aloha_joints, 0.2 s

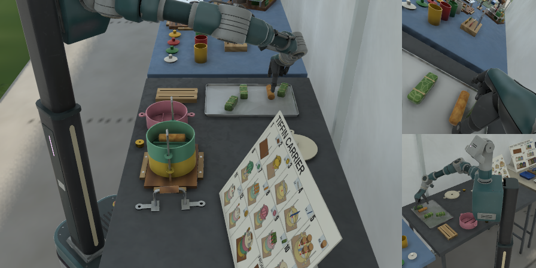R joints 75 58 -105 58 142 -50 -68, 574 -359 60, -13 13 -98, 71 71 0, 67, tips 15 -9 124, 16 103 125, 6 44 74, -10 40 66, -21 39 59. Torso joints 774. Base. Camera -628 -1253 867, 56 60 -58, 72 -69 -1
[1.307, 1.012, -1.830, 1.018, 2.486, -0.866, -1.187, 0.70, 0.015, -0.009, 0.124, 0.016, 0.103, 0.125, 0.006, 0.044, 0.074, -0.010, 0.040, 0.066, -0.021, 0.039, 0.059, 0.774, 0.000, 0.000, 0.000]

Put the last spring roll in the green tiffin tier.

[1.230, 0.994, -1.757, 0.979, 2.458, -0.861, -1.202, 0.70, 0.015, -0.009, 0.124, 0.016, 0.103, 0.125, 0.006, 0.044, 0.074, -0.010, 0.040, 0.066, -0.021, 0.040, 0.058, 0.774, 0.000, 0.000, 0.000]
